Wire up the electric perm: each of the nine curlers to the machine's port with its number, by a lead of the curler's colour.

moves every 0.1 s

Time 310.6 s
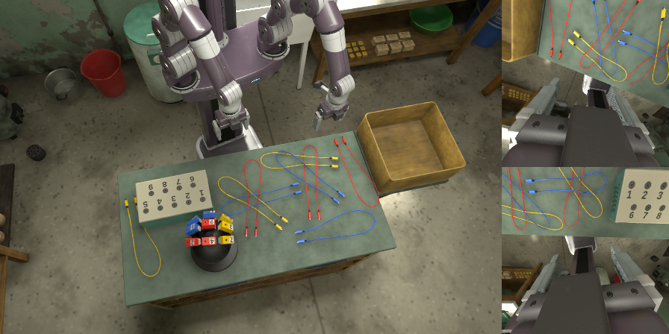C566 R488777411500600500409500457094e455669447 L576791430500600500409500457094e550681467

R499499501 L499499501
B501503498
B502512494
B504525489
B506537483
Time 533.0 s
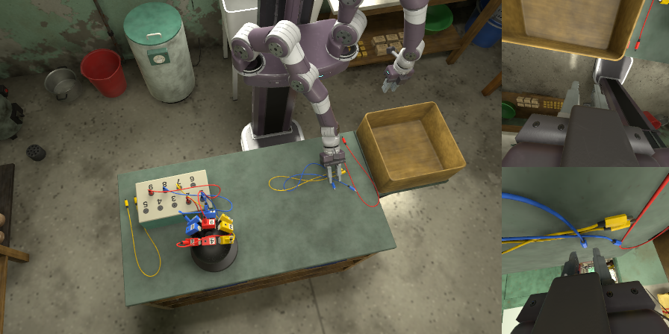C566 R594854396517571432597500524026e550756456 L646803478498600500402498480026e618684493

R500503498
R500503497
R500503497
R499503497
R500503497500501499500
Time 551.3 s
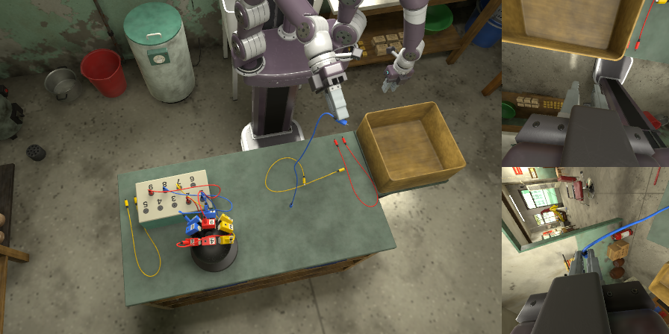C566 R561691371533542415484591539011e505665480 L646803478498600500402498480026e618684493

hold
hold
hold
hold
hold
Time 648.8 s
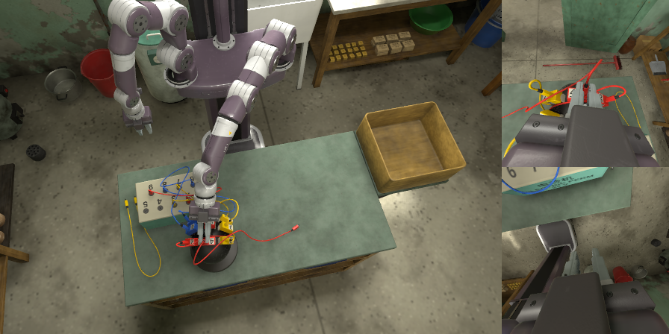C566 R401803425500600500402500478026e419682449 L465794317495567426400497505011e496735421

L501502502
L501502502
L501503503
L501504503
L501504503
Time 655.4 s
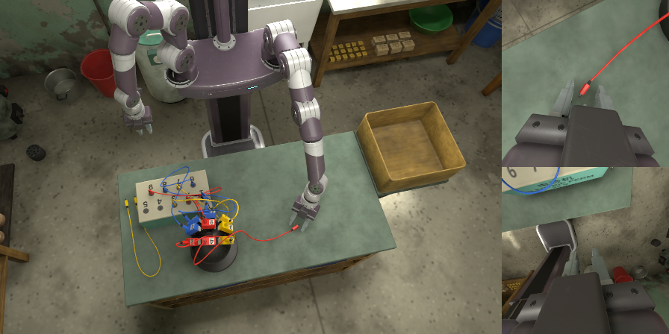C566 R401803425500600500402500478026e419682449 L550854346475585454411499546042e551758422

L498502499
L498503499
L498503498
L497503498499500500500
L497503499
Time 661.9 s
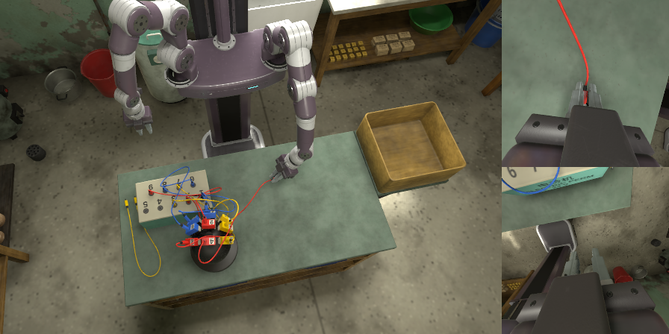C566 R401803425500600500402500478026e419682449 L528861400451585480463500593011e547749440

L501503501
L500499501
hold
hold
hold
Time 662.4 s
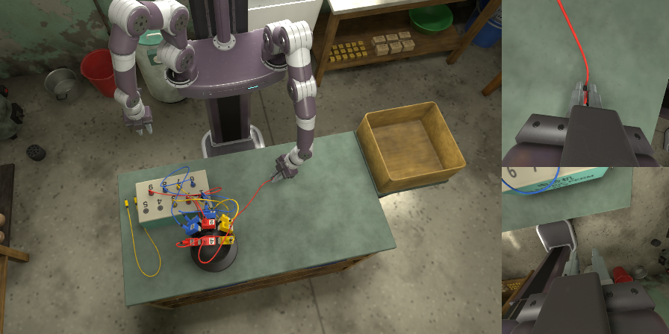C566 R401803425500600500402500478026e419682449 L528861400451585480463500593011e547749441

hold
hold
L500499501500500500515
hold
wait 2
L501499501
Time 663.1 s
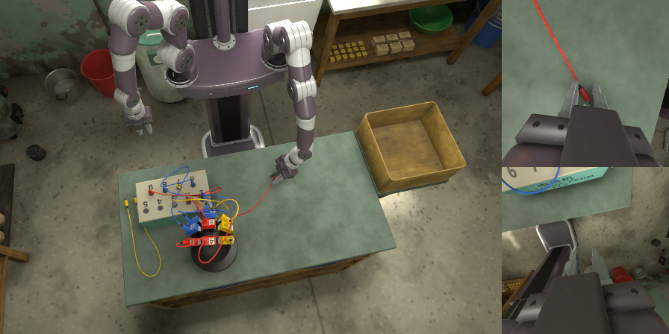C566 R401803425500600500402500478026e419682449 L528861400451585480463500593026e547749440

L501494501
L500488501500500500518
L500484501
L500484501
L500489501
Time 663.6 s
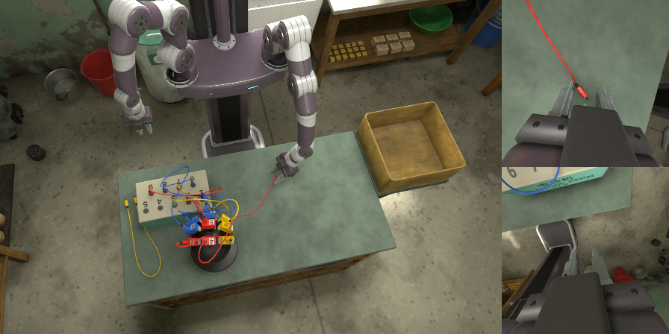C566 R401803425500600500402500478026e419682449 L528855400451585480462500593044e547744441

hold
hold
hold
R506490502500501500518 L503488503500500500482
R512479504501502500500 L506476506501499500500
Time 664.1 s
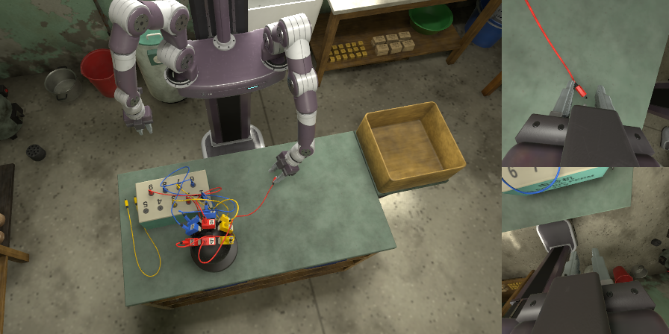C566 R402801425500600500402500479026e420681450 L528852400451585480462500593027e547741442

R521470504503504499500 L512468513505494499500
R531465503505507499500 L518464521509487497500
R542464500506509499500 L525462530513482495500
R551465498507510498500 L531462538515478494500
R558470495508511497500e511495511 L535464543515476494500e512448514
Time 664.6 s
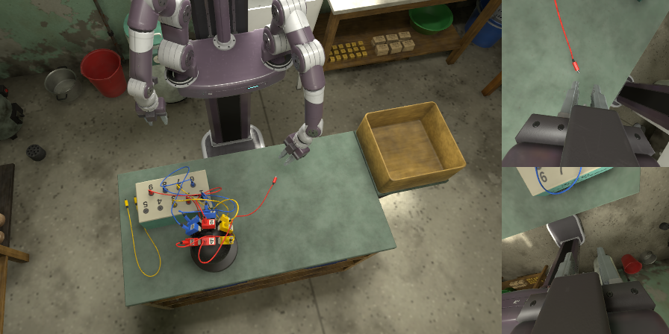C566 R421783425500600509400501492044e434672462 L540833413462591483439489579026e549718451

R561478492508511497500 L536468545515475493500
R564488488508511497500 L537471546514474493500
R565496486508512496500 L538473547513474493500
R565504485507512496500 L538475548513474492500
R564511484507511496500 L539476548512473492500
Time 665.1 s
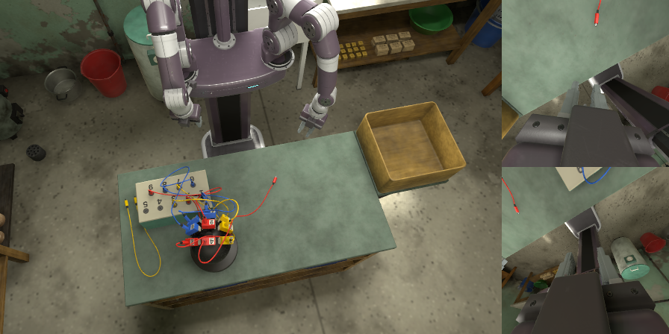C566 R455778419506597522401503513044e441672454 L560817437480598491409485538026e555696462

R563519483507510497500 L539476548510472492500
R560525482506510497500 L537477547509472491500
R557530482506510497500 L532479542508474492500
R554535482505509497500 L527482535506478493500
R552540481505509497500 L520486527504483494500
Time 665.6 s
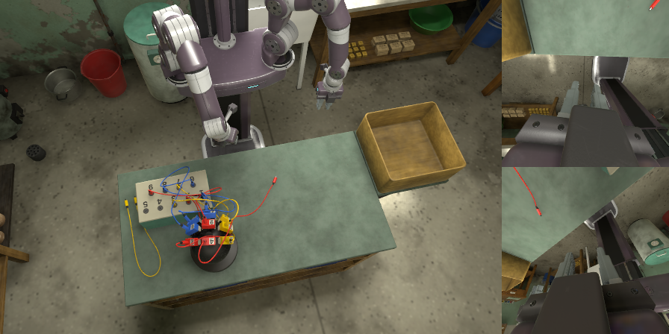C566 R487792410513594533405502531044e457686432 L578805460496600498401495489026e558683475

R549543482505509497500 L513490518503488496500
R545546483504508497500 L507495510
R543550483504508497500 L502498504
R539553484504508497500
R536555485503508498500
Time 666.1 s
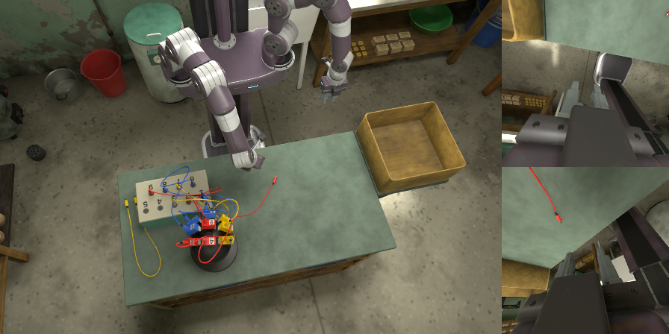C566 R511818401520589540410501544044e474712415 L582803464499600500402499479026e557682478

R533557486503507498500
R530557488503506498500
R524555491502505498500
R518549494501504498500e512548490 L499499501
R511538497e509536494 Le498502501
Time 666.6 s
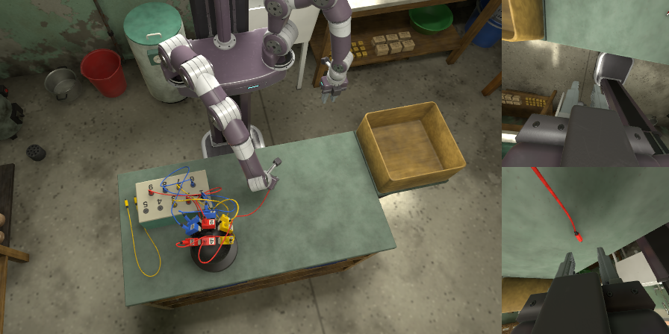C566 R526847396525587543415499552044e483745408 L582803464499600500402499479026e557682478

R506529500
R503515500
R500506501
hold
hold
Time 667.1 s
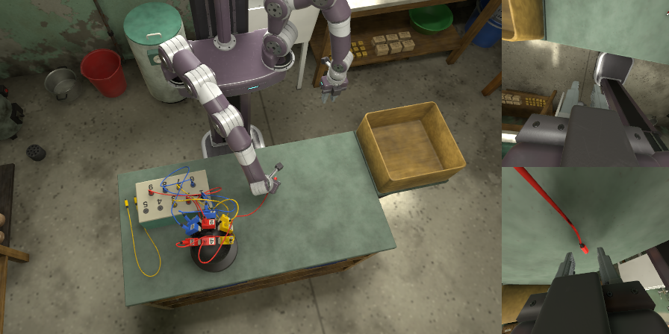C566 R528855396526587543415500553044e484753408 L582803465499600500402499479026e556682478

hold
hold
L498498501
L497498501
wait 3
R500499502500500500484
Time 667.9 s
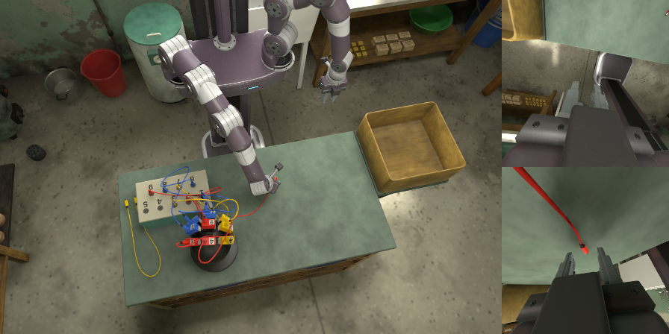C566 R528855396526587543415500553044e484753408 L582803464499600500402499479026e556682478

R501501503
R502502504
R502502504
R502502504
R502503504
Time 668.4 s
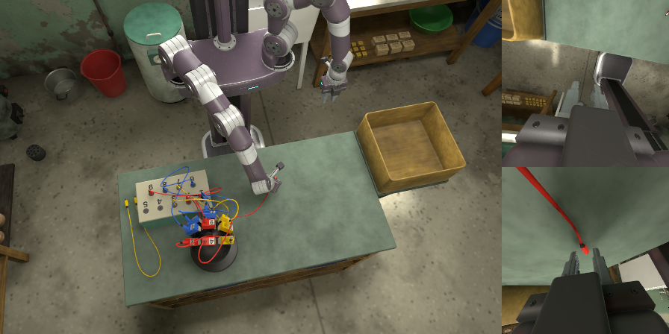C566 R529856397526587543415500553028e485754409 L582803464499600500402499479026e556682478

R503503504
R503502504
R501502503
R500503502
R499504501
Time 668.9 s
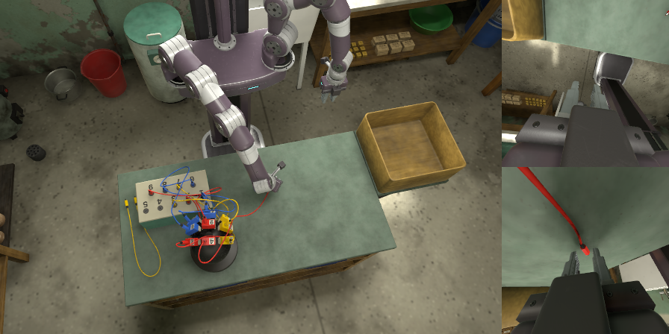C566 R530858399526587543415500553028e486756410 L582803465499600500402499479026e556682478

R499504501
R499504500
R499503500
R499503501
R499504501
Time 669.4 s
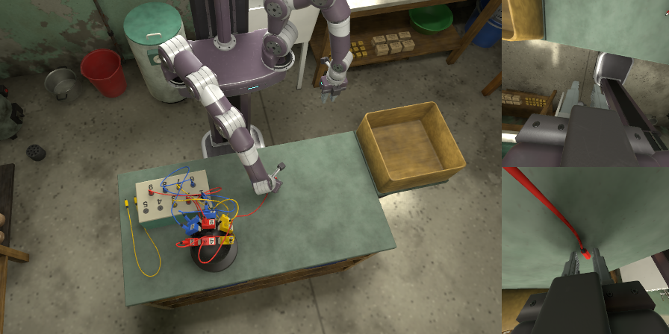C566 R530861399526587543415500553028e485759410 L582803464499600500402499479026e556682478

R499504501
R499504500
R499499501
hold
hold
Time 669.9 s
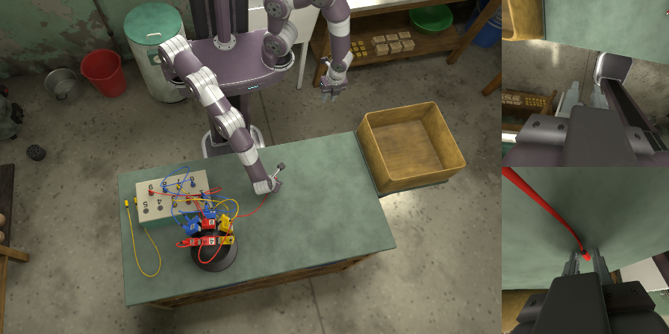C566 R531861399526587543415500553028e485760411 L582803465499600500402499479026e556682478

hold
hold
hold
R499499500500500500472
hold
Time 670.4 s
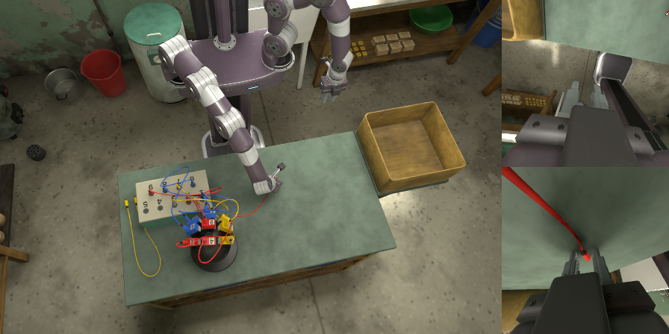C566 R531861399526587543415500553028e485760410 L582803465499600500402499479026e556682478

hold
hold
hold
hold
hold
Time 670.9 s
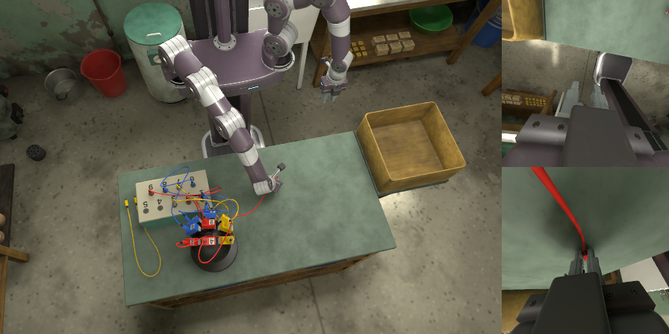C566 R531861399526587543415500553011e485760410 L582803464499600500402499479026e556682478

hold
hold
R497487500
R496474499499500500500
R496463498496499501500
R495456498493497502500
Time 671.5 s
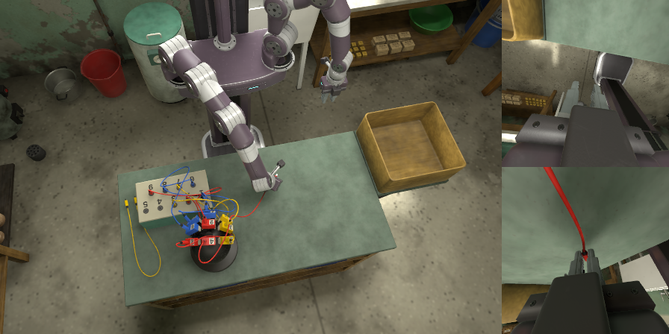C566 R530854398526587541415501553011e486748410 L582803464499600500402499479026e556682478

R493450498484491503500
R492449498475486504500
R491448497471484503500
R490447497471484501500
R488445495472483498500
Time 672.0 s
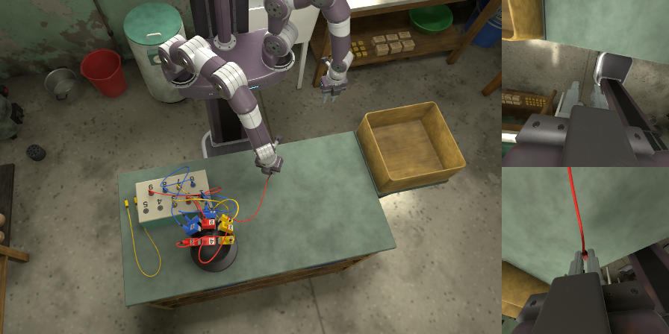C566 R526825396518598504406516528011e486712422 L582803465499600500402499479026e556682478

R486443494473483495500
R484440492473484494500
R481437491474485493500
R478437489476487493500
R474438486478489494500
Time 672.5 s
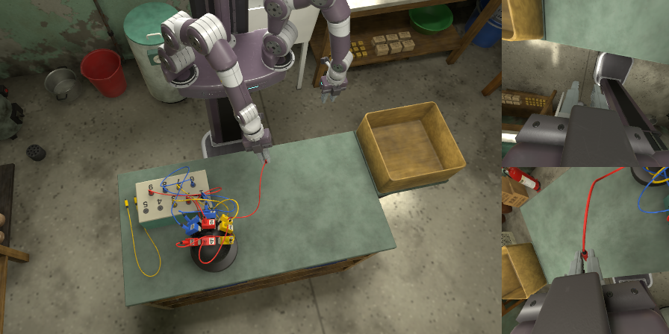C566 R518793391534587465406532489011e470685439 L582803465499600500402499479026e556682478

R470439484479491496500
R467441482479493498500
R463443480478495500500e464477529
R459447479478497502500
R454452478477499503500
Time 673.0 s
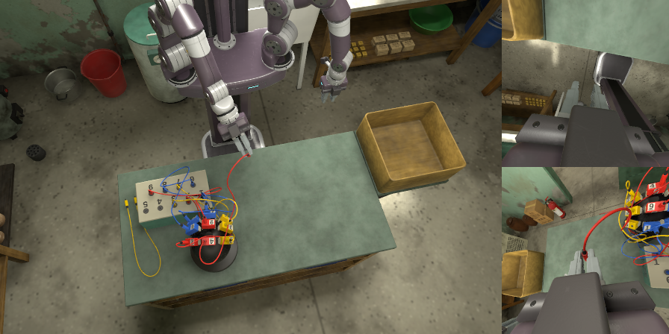C566 R500762381543567440410527466011e449671454 L582803465499600500402499479026e557681478

R449459477476501504500
R443467476476503506500
R438475476476504508500
R435484477477504509500
R434493478478505510500
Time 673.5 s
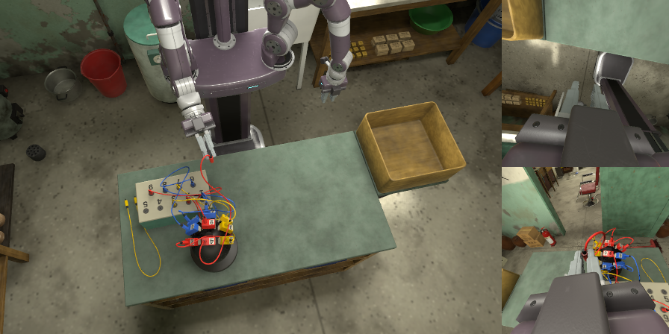C566 R474748370536543418408504461011e440669460 L581803465499600500402499479026e557681478

R434503480481504510500
R434511481483503510500
R436520483486500510500
R440528486490497510500
R445536489494493509500
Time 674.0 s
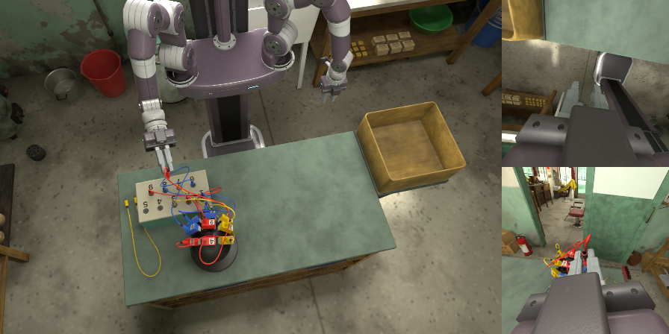C566 R437755359530521407410474465011e427679441 L582803465499600500402499479026e557681478

R449542491498489508500
R455546494503485505500
R462548497507481504500
R471549500511477503500
R479548502513475502500
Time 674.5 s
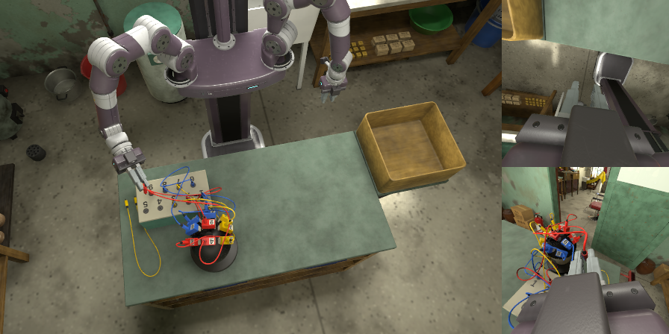C566 R415780356556530423429470436011e400700425 L581803464499600500402499479026e557681478

R487545503515474502500
R493543504517473502500
R500540504518472503500
R504539504517472504500
R506539504513480504500
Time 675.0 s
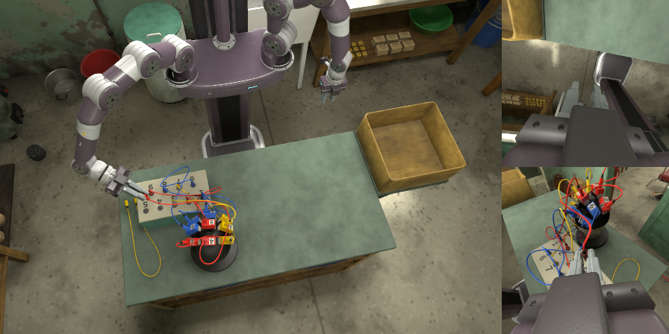C566 R411801357581548467467491406011e392724412 L581803464499600500402499479026e557681478

R508539503507488503500
R509534502503494501500
R508526501
R504514501
hold
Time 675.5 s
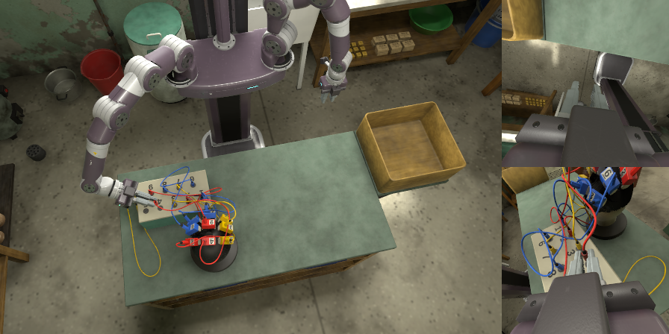C566 R415820358584553486484500401011e393740407 L581803464499600500402499479026e557681478

hold
R501498501
hold
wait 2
R501498501
hold
